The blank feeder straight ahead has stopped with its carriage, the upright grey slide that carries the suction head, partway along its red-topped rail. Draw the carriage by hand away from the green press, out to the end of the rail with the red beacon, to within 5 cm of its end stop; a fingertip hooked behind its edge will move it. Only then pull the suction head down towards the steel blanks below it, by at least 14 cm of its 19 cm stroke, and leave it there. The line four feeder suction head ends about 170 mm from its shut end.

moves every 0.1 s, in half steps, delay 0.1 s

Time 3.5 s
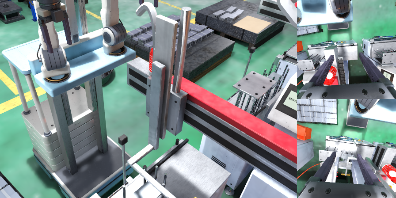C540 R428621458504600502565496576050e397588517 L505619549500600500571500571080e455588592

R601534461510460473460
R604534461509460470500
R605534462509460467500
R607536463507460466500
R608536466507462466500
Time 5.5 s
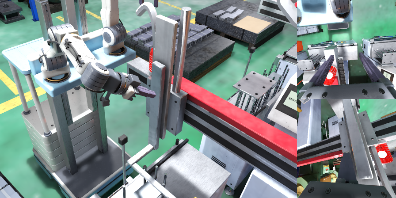C540 R511652433571556543463478590000e428618468 L505619549500600500571500571080e455588592

R598562466494498449500
R592566464493502451500
R576560468496506458500
R559550473496506468500
R538534481498506479500
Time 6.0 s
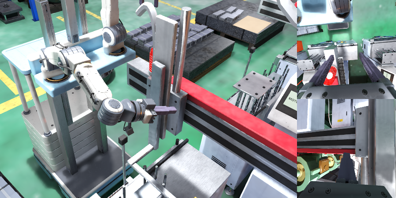C540 R530664427584532543456495590000e436636460 L505619549500600500571500571080e455588592

hold
R510506497499502494500
R503502500
hold
hold
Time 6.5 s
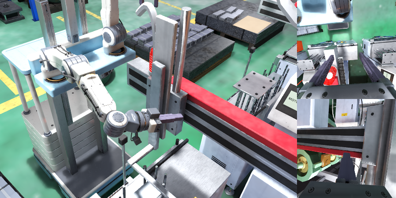C540 R535668424588524541458500591000e438642458 L505619549500600500571500571080e455588592

R502500501
R512500511
R526502526
R545504547
R559506559
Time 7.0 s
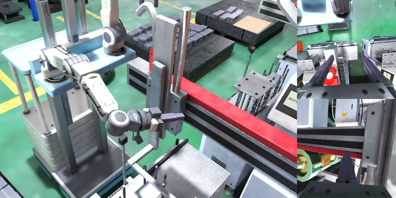C540 R537668426588524541458500591000e439642459 L505619549500600500571500571080e455588592

R561504563
R552504559
R528504554
R506502551
R484502547
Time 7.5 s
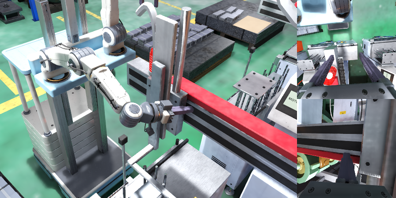C540 R546669437588524541458500591000e444638465 L505619549500600500571500571080e455588592

R468500548
R448500559
R424500579
R398500609
R384500621
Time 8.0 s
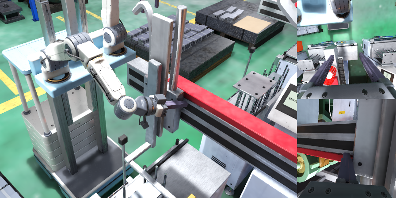C540 R540669446589524539459500591000e440625471 L505619548500600500571500571080e455588592

R382500625
R381500626
R384500621
R393500613
R407500600
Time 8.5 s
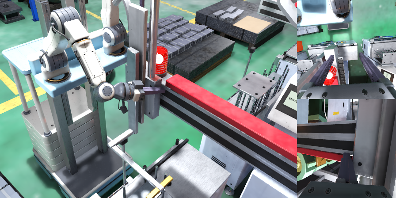C540 R519669467589524539459500591000e428606483 L505619548500600500571500571080e455588592

R420500588
R437500571
R451500556
R467500540
hold
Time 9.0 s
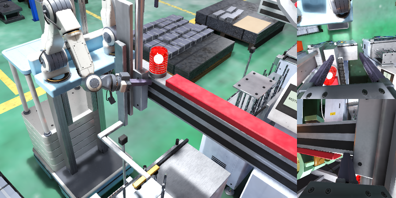C540 R508669478589524539459500591000e421599491 L505619548500600500571500571080e455588592

hold
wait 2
R496500502
R498500486
R493496468
R484490447
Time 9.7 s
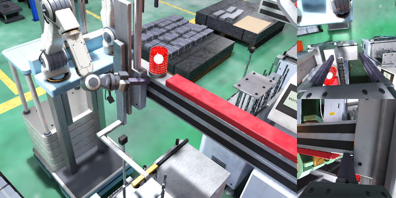C540 R507669479588524541458500591000e420598491 L505619549500600500571500571080e455588592

R464482433498494503500
R441474434494488508500
R417466441491480513500
R402460455488474516540
R396456487486472520540
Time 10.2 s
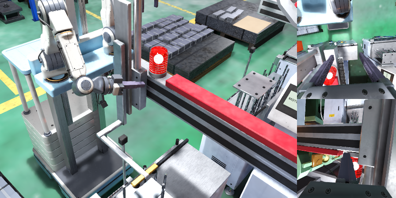C540 R499666469585528544454501589000e416599487 L505619549500600500571500571080e455588592

R397454520486470520540
R402452551485470521540
R410452568486470520500
R421458569489474519500
R436464565491478516500
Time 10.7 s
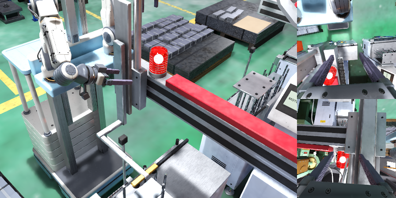C540 R480657472571543556437501578080e408594494 L505619549500600500571500571080e455588592

R457470560495484511500
R478476555
R503482554
R520490551
R530494544
